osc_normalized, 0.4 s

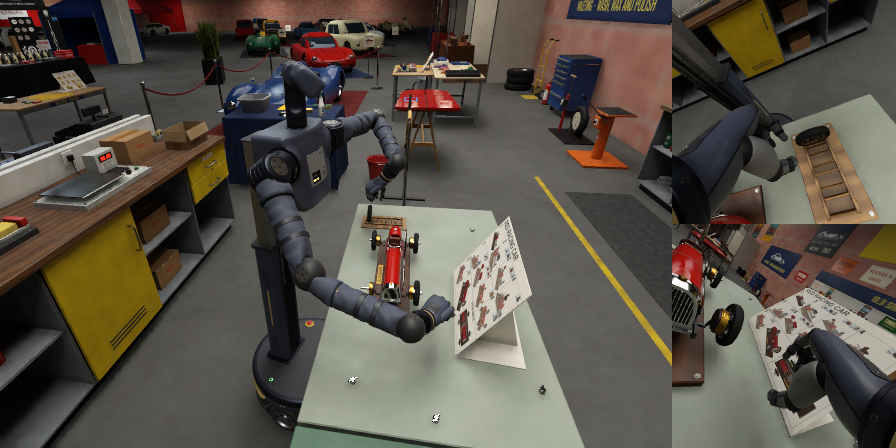R 618 -230 89, 15 51 -85, 27 81 53, 35, tips 15 13 124, 14 81 126, 6 43 74, -10 40 66, -22 39 59. L 228 350 152, 3 30 -95, 93 34 14, 15, tips 15 -26 124, 15 -68 125, 6 -44 74, -10 -40 66, -21 -39 59. Base. Camera 700 -1112 892, -37 79 -49, 91 41 -3

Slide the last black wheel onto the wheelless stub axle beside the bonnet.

[0.000, 0.000, 0.000, 0.000, 0.000, 0.000, 0.28, 0.000, 0.000, 0.000, 0.000, 0.000, 0.000, 0.000, 0.000, 0.000, 0.000, 0.000, 0.000, 0.000, 0.000, 0.000, -0.206, 0.100, -0.111, -0.102, 0.163, -0.153, 0.70, 0.000, 0.000, 0.000, 0.000, 0.000, 0.000, 0.000, 0.000, 0.000, 0.000, 0.000, 0.000, 0.000, 0.000, 0.000, 0.000, 0.000, 0.000]
